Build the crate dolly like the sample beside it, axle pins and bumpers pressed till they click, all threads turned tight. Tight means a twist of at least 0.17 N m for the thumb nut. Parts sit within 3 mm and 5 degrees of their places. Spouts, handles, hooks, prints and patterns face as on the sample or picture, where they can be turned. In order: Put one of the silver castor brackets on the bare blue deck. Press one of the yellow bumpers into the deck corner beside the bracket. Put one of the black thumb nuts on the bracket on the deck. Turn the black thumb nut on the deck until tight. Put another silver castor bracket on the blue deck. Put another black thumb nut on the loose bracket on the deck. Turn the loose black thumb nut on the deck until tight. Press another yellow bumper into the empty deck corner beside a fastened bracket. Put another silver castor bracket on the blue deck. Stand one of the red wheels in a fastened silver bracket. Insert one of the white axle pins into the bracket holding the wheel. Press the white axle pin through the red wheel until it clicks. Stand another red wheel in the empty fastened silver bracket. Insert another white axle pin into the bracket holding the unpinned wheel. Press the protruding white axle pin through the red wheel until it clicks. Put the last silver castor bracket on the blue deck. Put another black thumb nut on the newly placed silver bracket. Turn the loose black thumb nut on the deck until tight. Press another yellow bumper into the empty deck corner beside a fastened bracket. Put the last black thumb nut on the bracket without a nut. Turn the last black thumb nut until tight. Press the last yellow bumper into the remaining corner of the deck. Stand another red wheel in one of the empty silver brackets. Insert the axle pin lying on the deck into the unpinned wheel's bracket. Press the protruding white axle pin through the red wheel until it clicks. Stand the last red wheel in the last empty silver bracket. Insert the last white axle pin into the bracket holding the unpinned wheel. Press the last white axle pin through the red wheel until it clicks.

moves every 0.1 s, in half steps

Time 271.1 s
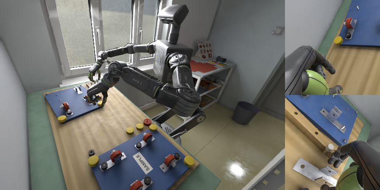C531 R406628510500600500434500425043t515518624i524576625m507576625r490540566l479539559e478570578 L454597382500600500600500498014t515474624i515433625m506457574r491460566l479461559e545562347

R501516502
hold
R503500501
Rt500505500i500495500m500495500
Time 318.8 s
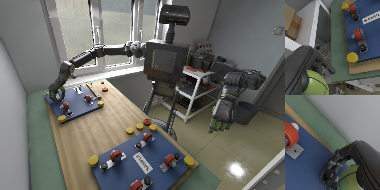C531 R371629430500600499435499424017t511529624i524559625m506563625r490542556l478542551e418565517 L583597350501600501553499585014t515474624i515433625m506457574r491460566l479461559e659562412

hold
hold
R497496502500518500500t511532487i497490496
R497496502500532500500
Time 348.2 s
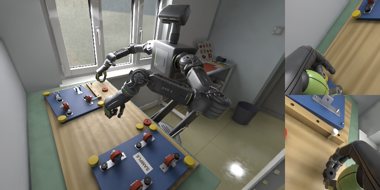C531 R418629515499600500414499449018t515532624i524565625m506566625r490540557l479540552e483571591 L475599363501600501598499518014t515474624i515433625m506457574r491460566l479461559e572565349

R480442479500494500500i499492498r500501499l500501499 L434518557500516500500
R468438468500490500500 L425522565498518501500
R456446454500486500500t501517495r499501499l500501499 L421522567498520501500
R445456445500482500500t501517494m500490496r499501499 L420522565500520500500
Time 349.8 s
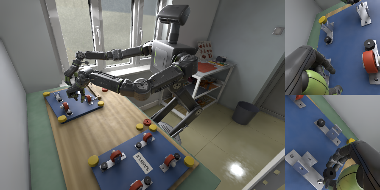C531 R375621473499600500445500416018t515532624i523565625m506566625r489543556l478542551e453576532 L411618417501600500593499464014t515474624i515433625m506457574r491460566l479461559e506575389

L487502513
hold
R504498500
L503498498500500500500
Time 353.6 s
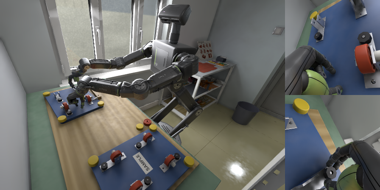C531 R378627475499600500403499523025t513530624i524568625m506570625r489543556l478542551e458589522 L409631418500600500593500462014t515474625i515433625m506456574r491460566l479461559e504580395

R493500504500492500500t500498500
R496498500499464498500t500498500m500498499r500500501 Li499497500
R497498499500440500500t501497501m500498500r500499502l500500503
R498498501498432501500t502498500m500499500r500498506l501498505
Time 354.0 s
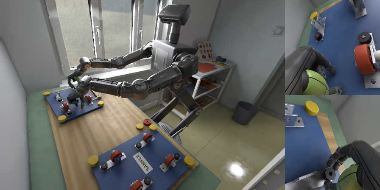C531 R377627475499600500400499499027t513527624i524568625m507569625r490543557l478542552e458590526 L409631418500600500593500462014t515474624i515433625m506456574r491460566l479461559e504580395

R500498500498440501500l500499503
R499498498500466500500t501499500l501497504
R501498497500488500500t501499500r500500503l501498503
hold
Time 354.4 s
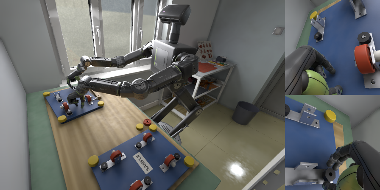C531 R377627475499600500404499471028t514525624i524568625m507569625r490541562l478539556e458590531 L409631418500600500593500462014t515474624i515433625m506456574r491460566l479461559e504580395

Rr500500502l500500502 Li500497501
Rr500500502
hold
R498500501l501500501
R497502499
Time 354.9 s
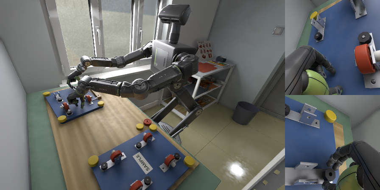C531 R377627475499600500404499471029t515525624i524568625m507569625r490541565l479539559e458590531 L409631418500600500593500462014t515474624i515433625m506456574r491460566l479461559e504580395

hold
Rr500499501
Li499496501
hold
R496498486
R492496467
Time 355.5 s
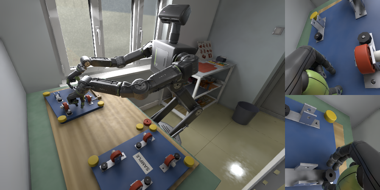C531 R376627474499600500404499471030t514523624i524568625m507569625r490540566l479539560e458589530 L409631419500600500593500462014t515474624i515433626m506457574r491460566l479461559e504580395

R480496463
R465498477t501503500
R460498499
R463498520t499505500
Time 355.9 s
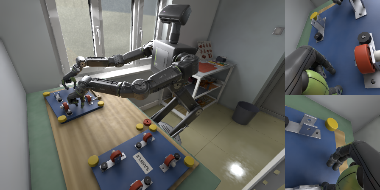C531 R370627469499600500404499471031t518523625i524568625m507569625r490540566l479539560e456583520 L409631418500600500593500462014t515474624i515433626m506457574r491460566l479461559e504580395

R480500536
R498500546t496502500
R520504540t496499500 Li499495500
R536504525t496496500
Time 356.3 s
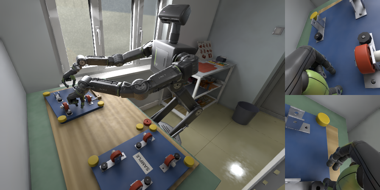C531 R368626476499600500404499471023t515531624i524568625m507569625r490540566l479539560e456585525 L409631418500600500593500462014t515474624i515433625m506457574r491460566l479461559e504580395

R542504503t498493501
R538502481t500492501e507516519
R522500463t502493501 Lt502498500
R503500456t504496501
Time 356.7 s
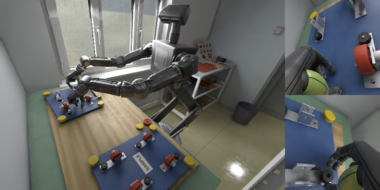C531 R376627474499600500404499471031t511522624i524568625m507569625r490540566l479539560e458589530 L409631419500600499593500462015t515474624i515432625m506456574r491460566l479461559e504580395

R483498461 Li500497501
R467498476t504503500
R461498501t502504499 Li500498501
R463498520t501506499
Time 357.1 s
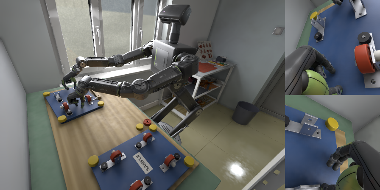C531 R371627468499600500404499470034t516520625i524568625m507569625r490540566l479539560e456583520 L409631418500600500593500462015t515474624i515432625m506456574r491460566l479461559e504580395

R480498536t498506499
R498500546 Li499498500
R518504541t494499500
R536504527t495495501
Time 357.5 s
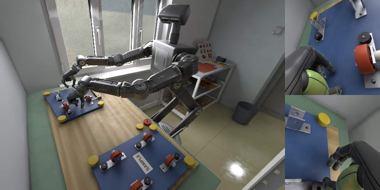C531 R368627476499600500404499471022t516532623i524568625m507569625r490540566l479539560e456584526 L409631418500600500593500462015t515474624i515432625m506456574r491460566l479461559e504580395

R543504504t497492501
R540502480t499492501 Li499498501
R523500465t501493501
R503500456t503496501
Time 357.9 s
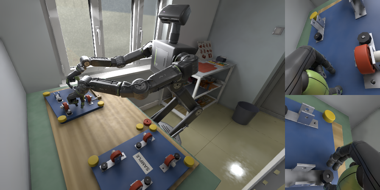C531 R376627474499600500404499471031t511522624i524568625m507569625r490540566l479539560e458589530 L409631419500600500593500462015t515474624i515433626m506457574r491460566l479461559e504580395

R483498461t504499501
R467498476t504503500 Li500498500
R461498501t503505500
R463498520t501507499
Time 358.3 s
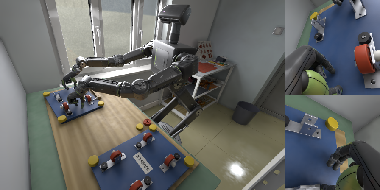C531 R370627469499600500404499471035t518519625i524568625m507569625r490540566l479539560e456584520 L409631418500600500593500462015t515474624i515432625m506457574r491460566l479461559e504580395

R480500536t498507499
R498500546t495504499
R519502542t494500500
R536504527t495496501 Li499499500
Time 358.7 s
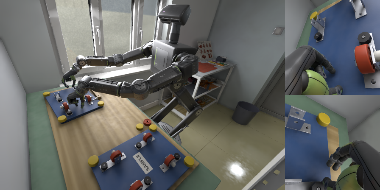C531 R368627476499600500404499471022t516532623i524568625m507569625r490540566l479539560e456585525 L409631418500600500593500462015t515474624i515432625m506456574r491460566l479461559e504580395

R543504504t497493502 Lt502497500
R540502480t499492502
R523500465t501493501 Li500500501
R505500455t503496500
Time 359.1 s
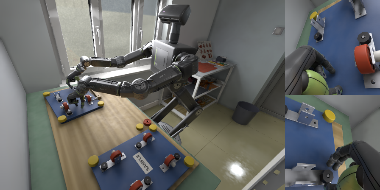C531 R376628474499600500404499471031t510523625i524568625m507569625r490540566l479539560e458590529 L409631419500600500593500462015t515474624i515432625m506456574r491460566l479461559e504580395

R483498461t505499500
R467498476t505502500 Li500499500
R460498499t504505500
R463498520t501506499
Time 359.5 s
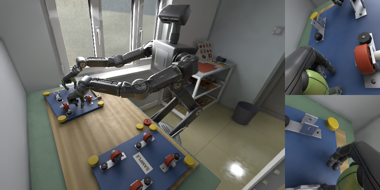C531 R370627469499600500404499471034t518520625i524568625m507569625r490540566l479539560e456584520 L409631418499600500593501462015t515474624i515432626m506457574r491460566l479461559e504580395

R476498538t498506499
R492500552t495504499
R515502547t494500500e506524560
R540502532t495497500
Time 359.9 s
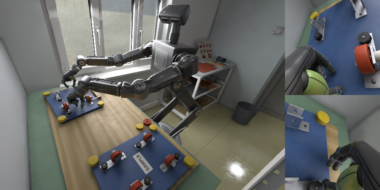C531 R368627477499600500404499471026t516528624i524568625m507569625r490540566l479539560e456585526 L408631418500600500593500462015t515474625i515432626m506456574r491460566l479461559e504580395

R549500500t499497500 Lt503496500
R543500474
R527500472t501499501 Lt503496499
R512500485
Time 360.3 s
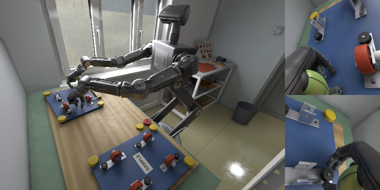C531 R377628475499600500404499471029t514524624i524568625m507569625r490540566l479539560e458590531 L409631418500600500593500462015t515474625i515432626m506456574r491460566l479461559e504580395

Li500501500
hold
hold
R494498487 Lt502495500
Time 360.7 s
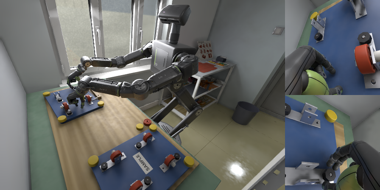C531 R377628475499600500404499471029t515525625i524568625m507569625r490540566l479539560e458590531 L408631418499600500593501462015t515475624i515433625m506456574r491460566l479461559e504580395

R487500468
R478500464
R465500474t501503499
R461498498
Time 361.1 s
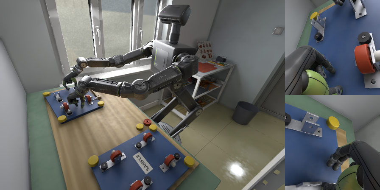C531 R371628468499600500404499471031t516523625i524568625m507569625r490540566l479539560e456586522 L409631418500600500593500462015t515474624i515432626m506456574r491460566l479461559e504580395

R465498519t499504499
R480500536t498503499
R498500546t496501500
R520504544 Li499501499
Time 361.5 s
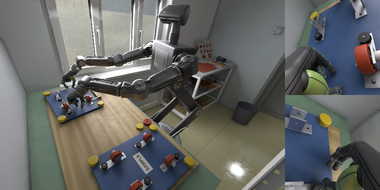C531 R368627475499600500404499471023t516531623i524568625m507569625r490540566l479539560e455583523 L408631418500600500593500462015t515474625i515432626m506456574r491460566l479461559e504580395

R537504534t496495501 Lt502495499
R545502508t498493501
R540500478t499494501
R527500474t501498500 Li500500501
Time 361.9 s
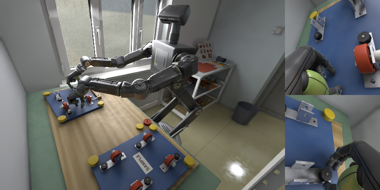C531 R376628475499600500404499471029t513524624i524568625m507569625r490540566l479539560e458590531 L409631418500600499593500462014t515473624i515433625m506456574r491460566l479461559e504580395

R512500485t502500500
Lt502496500
R500498500
Li500498500
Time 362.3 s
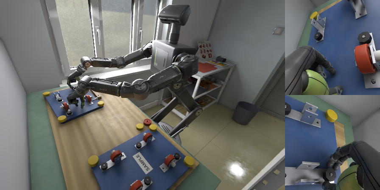C531 R377628475499600500404499471029t515525624i524568625m507569625r490540566l479539560e459591531 L409631418500600500593500462014t515474624i515434625m506457574r491460566l479461559e504580395

hold
hold
R499498498500502500500
R497500499500492500500
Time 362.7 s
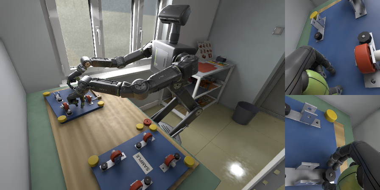C531 R377628475499600500404499471029t515525624i524568625m507569625r490540566l479539560e459590531 L409631418500600500593500462014t515473624i515433625m506456574r491460566l479461559e504580395

R500500500500456500500 Li500498501
R500498500500426500500t500506500i500495500m500493500 Lt501496500
R500498500500416500500t500510500m500490500e484466505
R501498497500420500500t500504500i500495500m500495500
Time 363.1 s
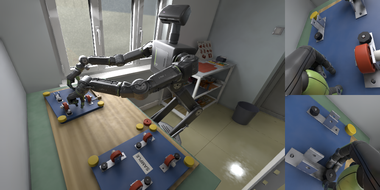C531 R377628475500600500432500427022t516527625i524564625m507563626r490540566l479539560e457587532 L409631418500600500593500462013t515473625i515433625m506456574r491460566l479461559e504580395

R499496498498446501500t500498500i500495500m500500499
R499498498498476501500t499506498i499498499m499496498 Lt501497499
Rt501522493i498492497m499489496r500501498l500501498
Rt502535487i498487495m499484494r500500497l501500497 Li499497500
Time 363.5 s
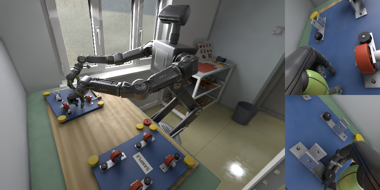C531 R377628474499600500446499416019t517527624i523560625m506561625r490540565l479539559e455583529 L409631418499600500593500462014t515474624i515434625m506456574r491460566l479461559e504580395

Rt503541482i497483493m499481491r500500497l501500497
R500498500500502500500t503539482r500500497l501500497
R501500497500528500500r500500497e511524507 Lt501497500
R499500498500562500500r500500497l500500498e524550504 Li500497501
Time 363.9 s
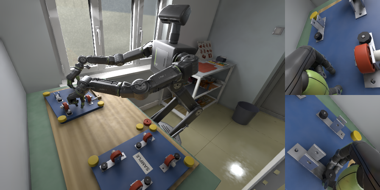C531 R377628475499600500434499424017t517529624i523560624m505561625r490540561l479539555e456585530 L409631418500600500593500462014t515473624i515433625m506456574r491460566l479461559e504580395

R500500500500584500500r500500497l500500498
R500500500500592500500t502537483l500500498 Li500496501
R500500500500590500500t502535485i498485494m501483492r500501497l500501498
R500500500500578500500t501534486l500501498
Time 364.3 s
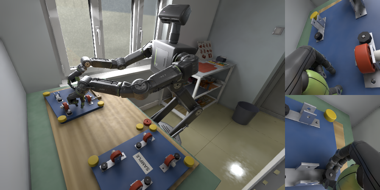C531 R377628475499600499402499479017t516529624i523560625m507562625r490540558l479540553e460592528 L409631418500600500593500462014t515473624i515433625m506456574r491460566l479461559e504580395

R500500500502570499500t502533486i498486495m500483492
R500500500502566499500t503531487i498487495m498483492r500501499l500501499
R501500502503554501500t504527490i498490496m498485493r500501499 Lt500497501i499496501
R499500503501528502500t506529489i498489496m498483492l500501499
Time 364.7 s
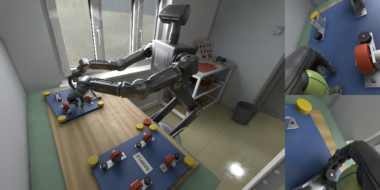C531 R377628474498600500402498522017t512529624i524560624m507563626r490541557l478541551e460592519 L409631418500600500593500462013t515473625i515433625m506456574r491460566l479461559e504580395

R499498503500508500500r500501499 Li499496501
hold
Rt508530488m499482491r499502499 Lt500499500
Ri498488495
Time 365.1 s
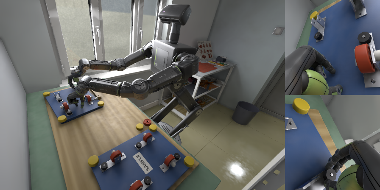C531 R377628474499600500403499523017t512530624i524560624m505562625r490543556l478542551e460591518 L409631418500600500593500462013t515473625i515432626m506456574r491460566l479461559e504580395

Rt508531487m500481491 Lt500499499
Rt508533486i497487495
R499498503 Lt500499499
Rt508534486m499481491
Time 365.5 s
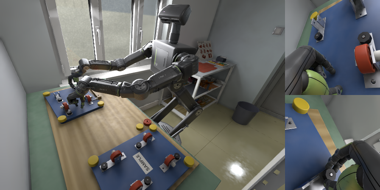C531 R377628475499600500403499523017t514529624i524560625m506562625r490543556l478542551e460591518 L409631418499600500593501462014t515474624i515433625m506456574r491460566l479461559e504580395

Li500496500
hold
Rt507527490i498489496m500485493
R499498503500488500500t503511498i499496499m501494498
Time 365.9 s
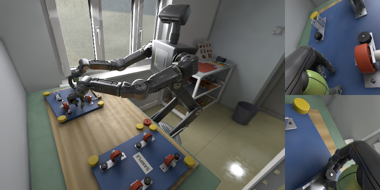C531 R377628475499600500402499521017t514529624i524560625m505562625r490543556l478542551e460591518 L409631418500600500593500462014t515474624i515432625m506456574r491460566l479461559e504580395

R499498503500472500500t500499500i500501500m500501500 Lt499499501
R499500503500464500500t499497500i500503500m500503500
R500500500500464500500t499496499i500505500m500505500
R500498500500474500500t499496499i500507500m501507500r500499502l500499501
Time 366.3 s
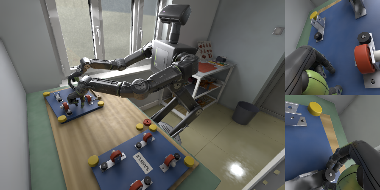C531 R376628475499600500400499497026t514525624i524565625m505566625r490543556l478542551e460593524 L409631419500600500593500462015t515473624i515431625m506456574r491460566l479461559e504580395

R500498500499484498500t500498500m501504500r500498506l501498505 Li500499501
R501500497499466498500t501500500r500498504l501499504
R501500497500436500500r500498506l501499506
R502498499500420500500r500499505 Li499499501
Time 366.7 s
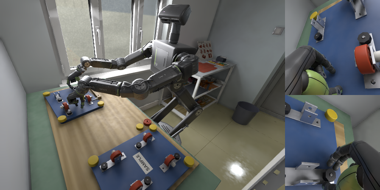C531 R377628475499600500407500464030t515524624i524569625m506569625r490540562l479540557e460593528 L408631419500600500593500462015t515474625i515432626m506457574r491460566l479461559e504580395

R500498500498418501500t500505500i499497500m500495500r500499505l500499504
R499498498498418501500i499496501m500497500
R501498497500420500500t501513497i499495499m500494498r500500499l501500500 Lt501498500
R501496494498446501500t502525491i499489497m500489495r500500497l501500497 Li500498500
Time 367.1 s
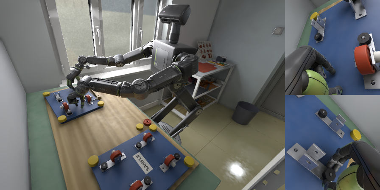C531 R377628475500600500442500419021t516528624i523564625m506564624r490540565l479539559e457586528 L408631419499600500593501462015t514474625i515433626m506457574r491460566l479461559e504580395

R501496497498478501500t504536484i498485494m499485492
Rm499487494r500500497
Rt502535484i498486495m500484493r500500497l501501497 Lt502498500i500499500
hold
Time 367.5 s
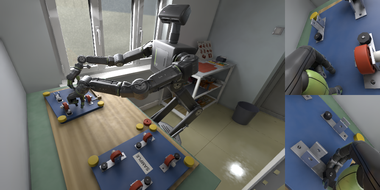C531 R377628475499600500446499416017t517531623i523562624m506563624r490540561l479540555e456585527 L408631419500600500593500462015t514474625i515432626m506456574r491460566l479461559e504580395

R497496495501504502500r500500497
R500496496501528502500r500501497l500500498
R498496497500554500500
R498496497500560500500 Lt502498499
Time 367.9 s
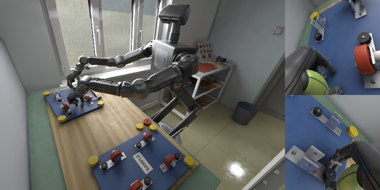C531 R377628475500600500427500432017t514530624i523561624m508563624r490541558l479540553e458588530 L409631419500600500593500462015t514474625i515432626m506456574r491460566l479461559e504580395

R496496498501552502500r500501498l500501499 Li500500499
R496496500499534503500
R496496500t510536484i498490496m497482492r500501499l500501499 Li500501500
hold
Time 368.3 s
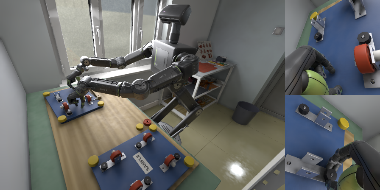C531 R377628474499600499415499447017t510530623i523560623m507564624r490541557l478541552e459591531 L409631419499600500593501462015t515474624i515431625m506456574r491460566l479461559e504580395

Rt512536483r500501499l500501499
R496496500501504502500 Li500502500
R496496500501516502500 Lt503497501
R496496500500530500500
